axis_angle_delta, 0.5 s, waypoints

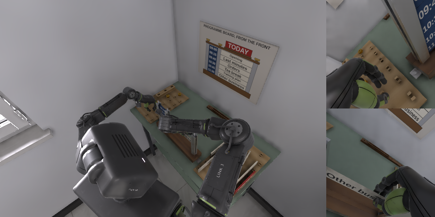R 438 56 152, 3 3 -100, 92 -38 2, 1, tips 15 38 125, 25 54 126, 7 55 125, -10 43 56, -22 42 51. L 542 380 67, 0 0 -100, -86 50 0, 16, tips 15 -31 124, 23 -62 126, 6 -62 126, -10 -40 66, -21 -39 59. Base. Camera -9 -232 939, 50 46 -73, 57 -81 -12

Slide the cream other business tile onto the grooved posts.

right position: -0.1 -0.1 -8.3; rotation: -0.32 0.39 0.87 0.5; gripper: 0.0; thumb: 0.2 1.2 -0.4; index: -0.3 -0.7 -0.2; middle: -0.1 -0.6 -0.3; ring: 0.0 -0.1 0.0; little: 0.0 0.0 0.0
left position: 0.0 0.0 0.0; gripper: 1.7; thumb: 0.0 0.0 0.0; index: 0.0 0.0 0.0; middle: 0.0 -0.1 0.0; ring: 0.0 0.0 0.0; little: 0.0 0.0 -0.1
base: 0.0 0.0 0.0
